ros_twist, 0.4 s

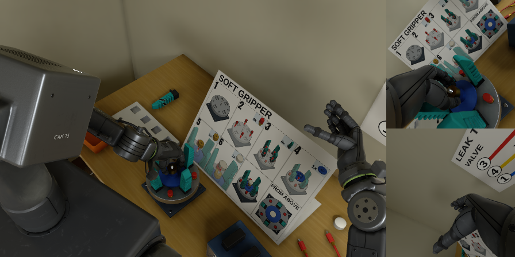R 515 -231 443, 17 97 17, 98 -15 -15, 81, tips 13 -10 103, 18 89 104, 3 90 105, -11 90 102, -24 88 86. L 419 77 113, 0 0 -100, -93 37 0, 23, tips 13 -20 105, 21 -55 105, 5 -56 106, -9 -34 56, -18 -33 50. Base. Camera -19 -284 998, 52 35 -78, 56 -83 0

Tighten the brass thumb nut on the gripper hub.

right_twist: {linear: {x: 0.000, y: 0.002, z: 0.000}, angular: {x: 0.00, y: 0.00, z: 0.00}}
right_gripper: {position: 0.081}
right_thumb: {thumb_x: 0.000, thumb_y: 0.000, thumb_z: 0.000}
right_index: {index_x: 0.000, index_y: 0.000, index_z: 0.000}
right_middle: {middle_x: 0.000, middle_y: 0.000, middle_z: 0.000}
right_ring: {ring_x: 0.000, ring_y: 0.000, ring_z: 0.000}
right_little: {little_x: 0.000, little_y: 0.000, little_z: 0.000}
left_twist: {linear: {x: -0.004, y: 0.000, z: -0.002}, angular: {x: 0.00, y: 0.01, z: -1.72}}
left_gripper: {position: 0.005}
left_thumb: {thumb_x: 0.003, thumb_y: -0.041, thumb_z: -0.014}
left_index: {index_x: -0.003, index_y: 0.020, index_z: -0.006}
left_middle: {middle_x: -0.003, middle_y: 0.017, middle_z: -0.008}
left_ring: {ring_x: 0.000, ring_y: 0.000, ring_z: -0.005}
left_little: {little_x: 0.002, little_y: -0.003, little_z: -0.005}
cmd_vel: {linear: {x: 0.000, y: 0.000}, angular: {z: 0.000}}
